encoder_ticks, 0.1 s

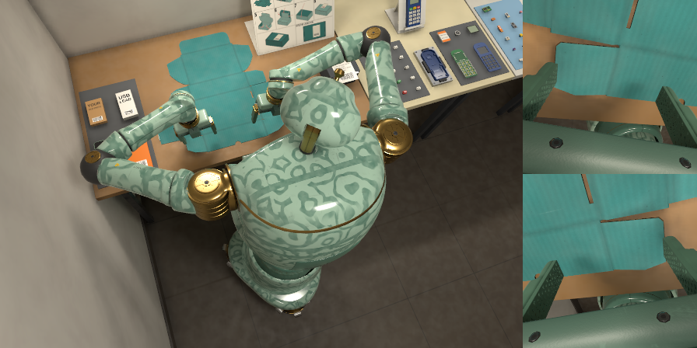R joints 104 23 -112 115 -116 74 -107, 399 -37 858, 0 14 -99, -1 -99 -14, 100. L joints 85 59 -90 125 106 -91 93, 400 216 858, 0 -14 -99, 0 -99 14, 99. Torso joints 276. Base. Camera -213 252 2046, 32 -15 -93, -32 -95 4
3233,2306,779,3355,729,2886,828,100,3010,2723,1021,3470,3254,1016,3101,99,276,0,0,2048

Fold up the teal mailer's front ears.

3184,2375,770,3376,694,2809,823,100,2944,2776,1044,3447,3219,1117,2977,99,276,0,0,2048
